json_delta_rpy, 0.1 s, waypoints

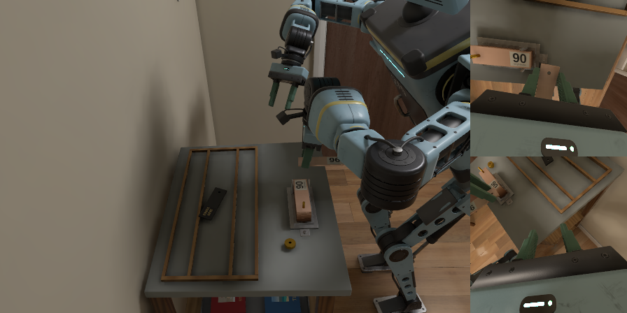R 460 -96 128, 37 54 -75, 82 -58 -2, 46. L 424 134 89, 15 -4 -99, -22 -98 1, 35. Base. Camera 607 932 754, 1 -78 -62, -99 6 -9

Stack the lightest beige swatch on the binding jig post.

{"right": {"position": {"x": -0.6, "y": 0.4, "z": 0.3}, "rotation": {"roll": -0.2, "pitch": -0.4, "yaw": 0.5}}, "left": {"position": {"x": 0.9, "y": 15.0, "z": 5.0}, "rotation": {"roll": 0.1, "pitch": 0.5, "yaw": 9.5}, "grip": 0.23}, "base": {"forward": 0.3, "left": -0.1, "turn_left": 0.0}}
